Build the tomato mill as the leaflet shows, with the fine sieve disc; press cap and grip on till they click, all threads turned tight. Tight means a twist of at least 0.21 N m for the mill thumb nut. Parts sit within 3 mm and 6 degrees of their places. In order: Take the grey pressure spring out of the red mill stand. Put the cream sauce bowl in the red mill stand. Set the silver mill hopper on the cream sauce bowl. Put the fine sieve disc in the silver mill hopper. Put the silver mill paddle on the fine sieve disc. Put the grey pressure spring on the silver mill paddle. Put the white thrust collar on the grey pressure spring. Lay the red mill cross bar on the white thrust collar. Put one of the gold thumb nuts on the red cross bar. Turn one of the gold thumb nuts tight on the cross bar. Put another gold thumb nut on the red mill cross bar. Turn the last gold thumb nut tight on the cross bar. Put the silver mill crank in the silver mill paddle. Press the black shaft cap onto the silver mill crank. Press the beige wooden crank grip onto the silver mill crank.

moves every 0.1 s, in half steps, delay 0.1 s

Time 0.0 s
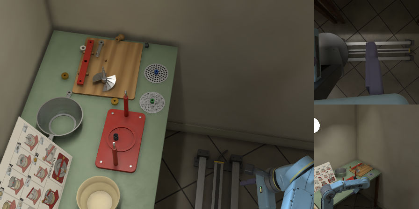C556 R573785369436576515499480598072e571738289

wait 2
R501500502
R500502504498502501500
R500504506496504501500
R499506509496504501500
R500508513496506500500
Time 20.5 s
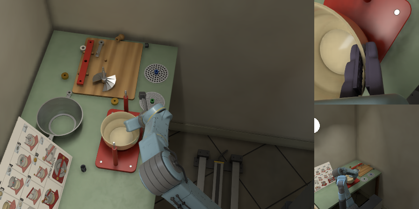C556 R491848460460582542585515551005e512764368

R502508499
R502508499
R500508500
hold
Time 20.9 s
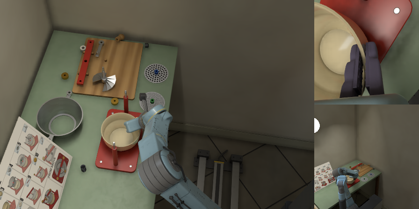C556 R492850460460582541585516550005e511765370

hold
hold
R500500500500500500518
hold
hold
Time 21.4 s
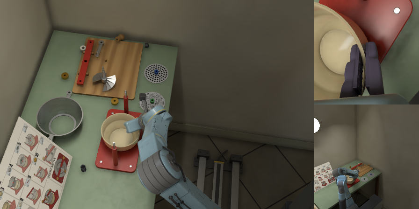C556 R492850460461582541585516550006e510766370

hold
hold
hold
R503490501
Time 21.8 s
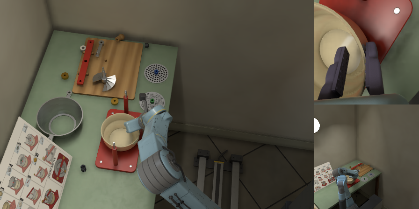C556 R492850460460582541585516550024e511766370

R510472505
R501454504500498500500
R478444498499498503500
R446444492498498505504
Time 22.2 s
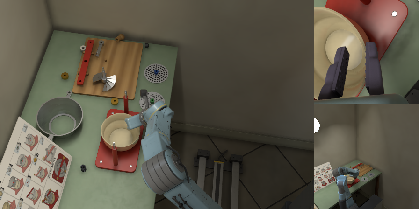C556 R492843461460582541585516551024e513763369

R419450489496496508500
R404464495495494508503
R397476509495494510500
R396488524495494510500
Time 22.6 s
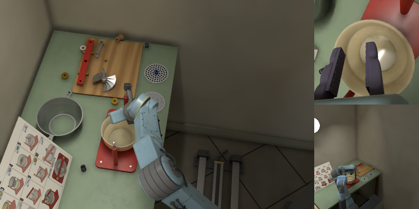C556 R474833459454581536582523553030e511764365

R395496533495494510500
R403504542495494510503
R407508554495494510500
R419516564495496510500
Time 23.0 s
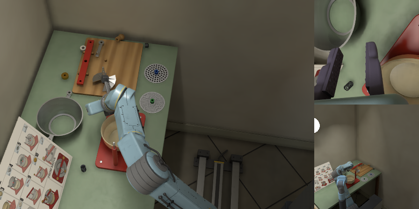C556 R451833467447579531578531555033e503774373

R432522574497496510500
R450528567496496508500
R473536542498496505500
R489528517
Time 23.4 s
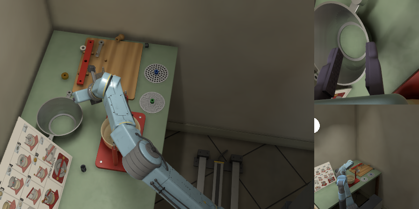C556 R438838481442577526574536556033e499790390

hold
R501502502501500502500
hold
hold
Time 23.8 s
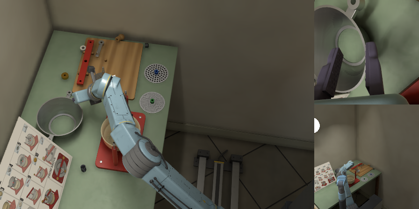C556 R437841482441576526573537557033e498793393

hold
R493516494500500500493e489512493
R485534488500500500492
R482542487
R488536490
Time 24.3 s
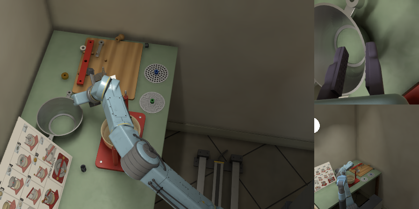C556 R435845480441576526573537557025e497795392

R488532490
R488528490500500500487
R491518493
hold
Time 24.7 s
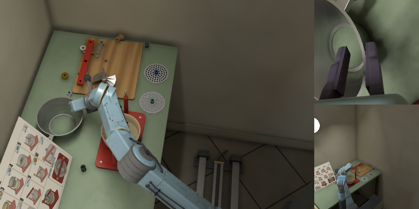C556 R433852478441576526573538557018e494798391

hold
R500498500500500500488
hold
hold
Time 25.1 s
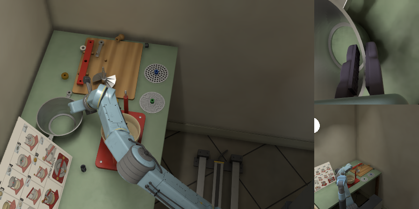C556 R432853478441576526573538556006e494799390

hold
R501498502
R501488502
R500474500
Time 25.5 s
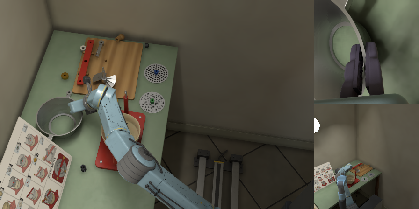C556 R432852478440576526573538557005e494798391

R499470498502500499500
R497472499
R500480500
hold
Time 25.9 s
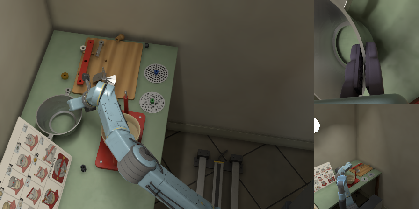C556 R432847478441576527574537557005e495797390

R502496499499500503500
hold
R503494501
R515480501499500503500
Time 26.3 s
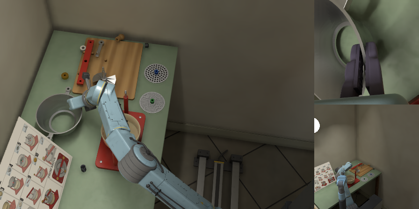C556 R432846478441576527573537557005e495796390

R531460503497500503500
R551438505497498503500
R565424508497498503500
R571414508497498503500
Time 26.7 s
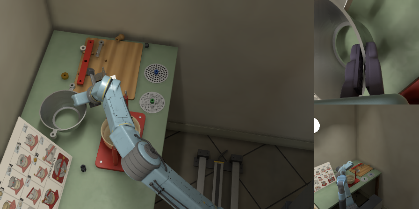C556 R439838479440576526573538557005e499790390

R569416508497498503500
R572418505497498503500
R576426504497498503500
R590444494497496503500e543450490
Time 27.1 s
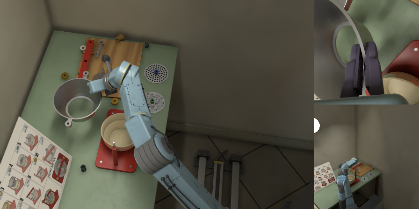C556 R454820480438575523571540558005e509777390

R598468483e544448480
R597490468496498501500e547444472
R596506454496498501500e551444464
R587518440497496503500e550446458
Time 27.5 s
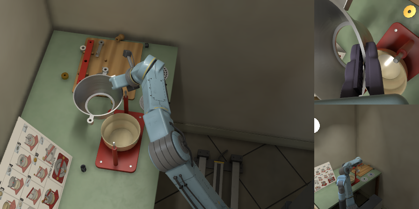C556 R475812477437575521569542559005e519765386

R571526433497496503500e546452457
R548532450496498501500e530470472
R524534472
R508524488
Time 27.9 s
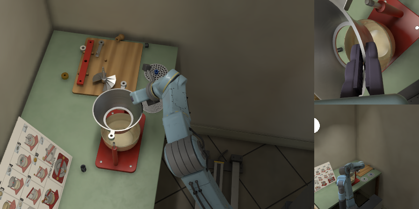C556 R491817465435574519567543560005e528755378

hold
hold
hold
R500500500496500501500
R499502498
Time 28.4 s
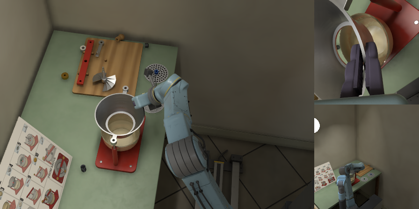C556 R492820464436574519567543560005e529755377

R499506498
R499506498499500503500
R500508500
R502508499
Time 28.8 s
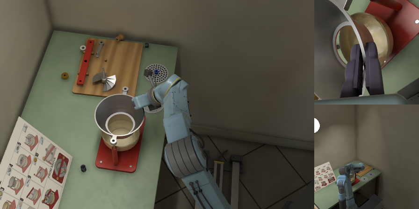C556 R492822464436574518567544560005e528756378

R500506500
hold
hold
hold
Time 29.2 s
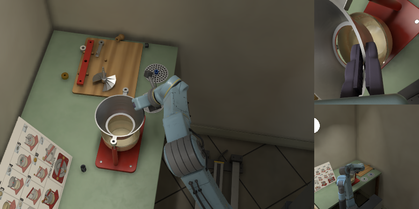C556 R492823464435574518567544560005e528756378

R501510497
R501522497
R500532500
R500538500
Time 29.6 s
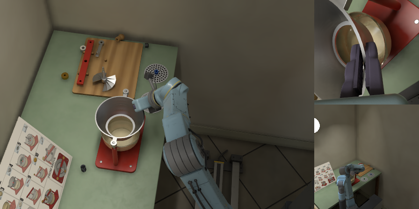C556 R492826464435574518567544560005e527757379

R500526500
R502510499
R501502497
hold
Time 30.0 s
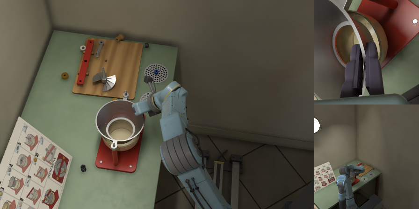C556 R492831464435574518567544560005e526758381

hold
R500500500500500500518
hold
hold
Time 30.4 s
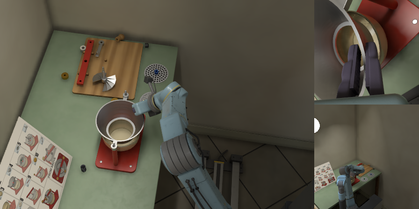C556 R492831464435574518567544560013e526758381

hold
R506492504
R515474512
R524458530499502496504
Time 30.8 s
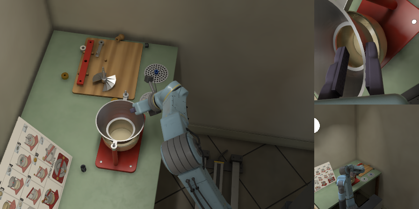C556 R493830464435574518567544560024e526758381

R527452550498504488500
R530468570498508477507
R533494584497512469500
R530528587496514465503
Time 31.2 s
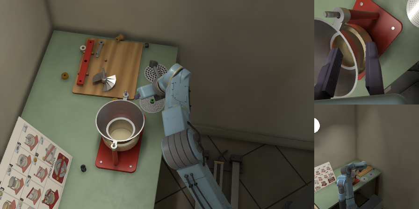C556 R499822476446582519575536556033e526760386

R529554583494514466500
R528572575492514467500
R527580567493514469500
R523584562493512470504
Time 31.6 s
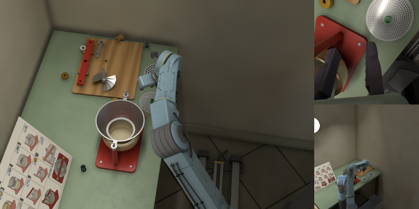C556 R505835494471594519587518546036e519776401

R523584562493512470500
R519574551495510476500
R510558526497506486500
R503536509
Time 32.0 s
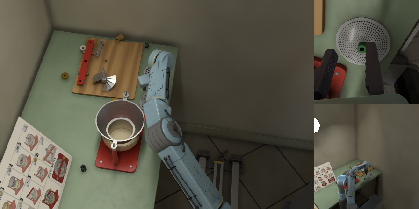C556 R509852506491598516592502538040e516795415

R501516502
hold
hold
hold
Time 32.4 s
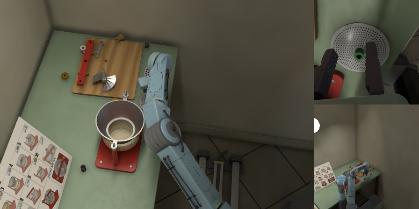C556 R510855506492598516593501538040e515798417

R499510485502500499497
R500524472501500497492
R499532464
R502536465
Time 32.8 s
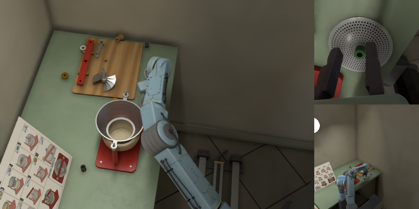C556 R509859502493598516593500538032e513797414

R497534475
R496530489500500500491
R497518497
hold
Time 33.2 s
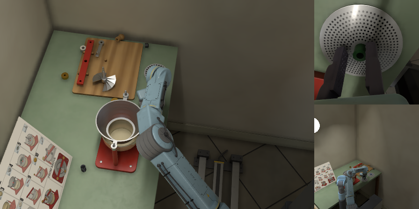C556 R509866498493598516593500538023e509797410

hold
R500500500500500500477
hold
hold
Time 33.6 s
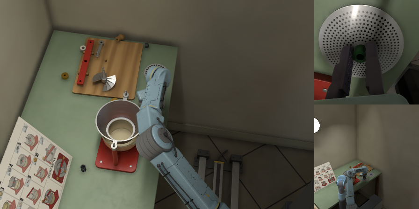C556 R509866498493598516593500538018e508798410

hold
R500498500
R500486500
R500472500
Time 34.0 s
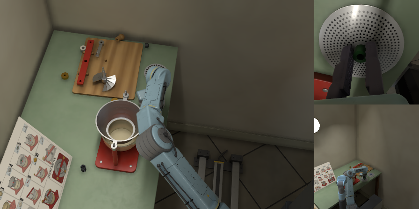C556 R509866498493598516593500538017e508798410

R500468500
R500474500
R500484500
hold
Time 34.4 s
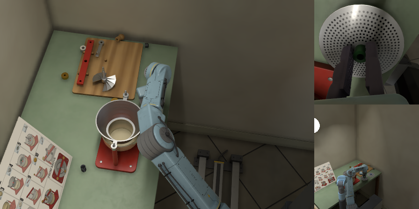C556 R509859498493598516593500538017e509795409

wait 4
R500502500
hold
hold
hold
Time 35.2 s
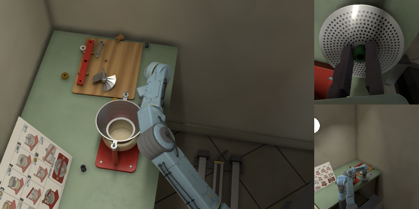C556 R509860498493598516593500538017e510795409

R497476497
R495450493500498500500
R494424489500496500500
R492408490500494500500
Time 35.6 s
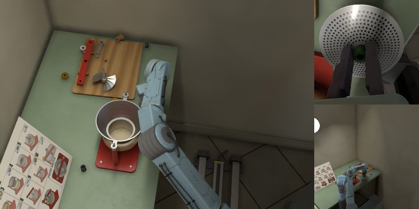C556 R508852497493598516592500539017e510792408

R491398488500494500500
R491398488498496501500
R491398486500496500500
R487400483500494500500
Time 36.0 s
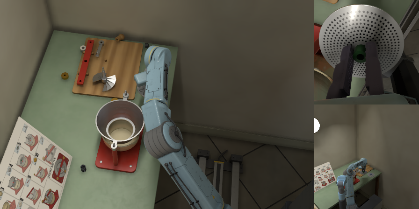C556 R506830494492598516591500542017e515783405

R477406466500492500500
R467424450500492500500
R453452432500492500500
R445474420500490500500
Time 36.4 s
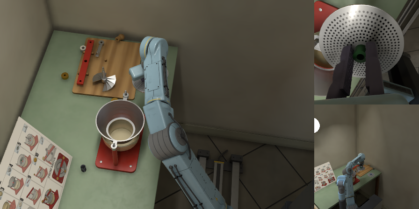C556 R501812485491598516588500547017e518775399

R442490413500490500500e469474417
R441498411500492500500
R442508413499492498500
R443518416499490498500
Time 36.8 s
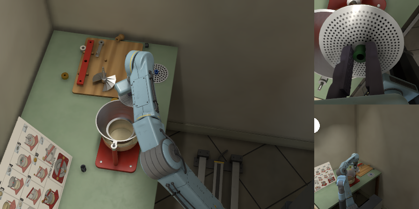C556 R488810466490598515585500553017e512769382

R453544432500492500500
R467572452498492501500
R480592469498494501500
R489594483500494500500
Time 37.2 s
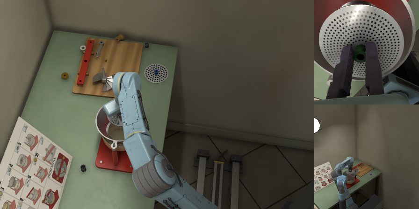C556 R479822453490598514581500559017e507768368

R495576493
R499558498
R501542497
R499536498
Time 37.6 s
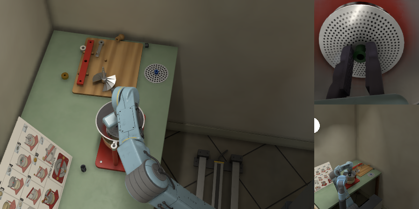C556 R478838451489598514580500560017e502773366

R500530500
R501524502
R500514500
hold
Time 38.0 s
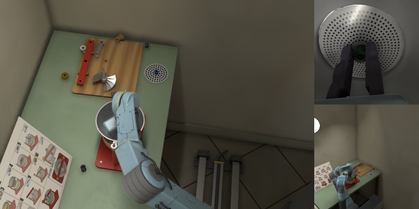C556 R478844451489598514580500560017e500775366

hold
R500500500500500500515
hold
hold
hold
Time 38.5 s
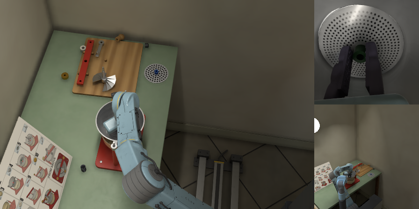C556 R478844451489598514580500560023e500775366

hold
hold
R503490501
R503470503
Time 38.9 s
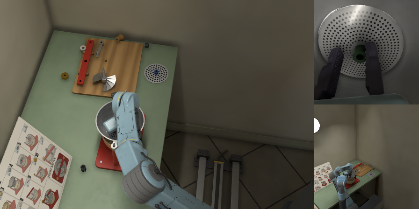C556 R478844451489598514580500560032e500775366

R504444505
R503420503
R500406500
R500402500
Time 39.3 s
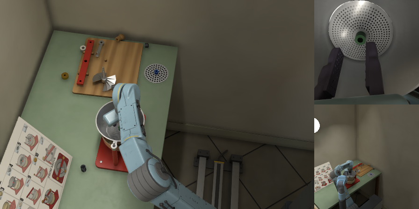C556 R479830452489598514580500560032e504771366

R500414500
R500438500
R498464501
hold
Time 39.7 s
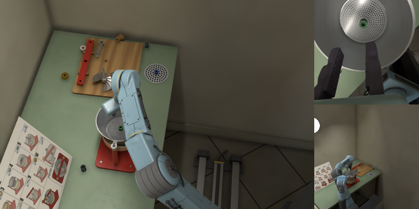C556 R479813452489598514580500560032e509766367

R500498500
hold
hold
B500498500
B500489500
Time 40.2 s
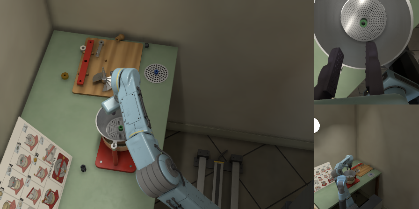C556 R479812452489598514580500560032e510766367

B500477500
B500464500
B500454500
B500446500
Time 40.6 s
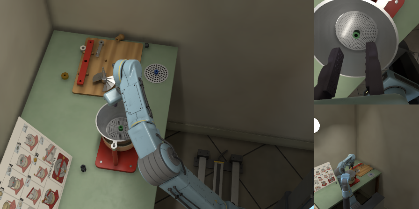C556 R480812463489598514580500560032e511766376

B500441500
B500440500
B499439500
B499442500
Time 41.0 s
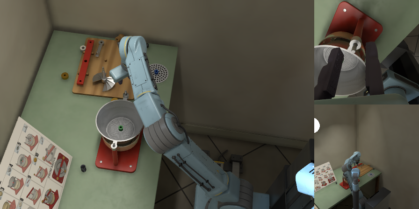C556 R484812489489598514580500560032e514766401

B500448500
B500455500
B500464500
B500475500
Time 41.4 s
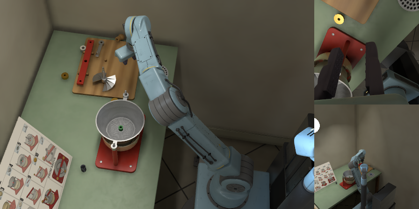C556 R487812511489598514580500560032e517766424

B500488500
hold
hold
hold
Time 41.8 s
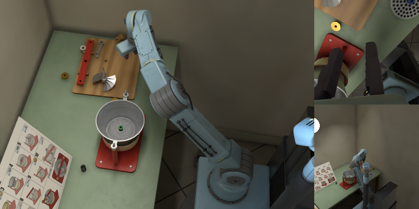C556 R488812516489598514580500560032e518766431

hold
R498502501
R487508500505502502500
R473516502511506507500
R456526501517510511500
